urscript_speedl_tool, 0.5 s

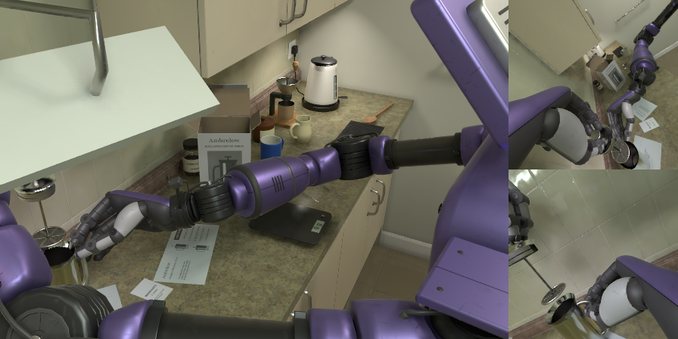R -407 730 881, -70 39 -59, -66 -5 75, 0, tips 26 70 217, 38 92 220, 8 99 218, -22 94 212, -48 95 191. L -437 477 817, -2 100 6, -27 5 -96, 21, tips 26 -58 217, 41 -104 219, 10 -105 219, -18 -75 98, -39 -73 89. Camera 875, 0 50 86, 100 -1 0

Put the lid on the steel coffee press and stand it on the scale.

speedl(in_tool([-0.025, 0.002, 0.010, 0.01, 0.01, 0.02]), a=5) # right
rq_move(255) # right
set_thumb([0.000, 0.000, 0.000]) # right
set_index([0.000, 0.000, 0.000]) # right
set_middle([0.000, 0.000, 0.000]) # right
set_ring([0.000, 0.000, 0.000]) # right
set_little([0.000, 0.000, 0.000]) # right
speedl(in_tool([0.000, 0.000, 0.000, 0.00, 0.00, 0.00]), a=5) # left
rq_move(246) # left
set_thumb([0.000, 0.000, 0.000]) # left
set_index([0.000, 0.000, 0.000]) # left
set_middle([0.000, 0.000, 0.000]) # left
set_ring([0.000, 0.000, 0.000]) # left
set_little([0.000, 0.000, 0.000]) # left
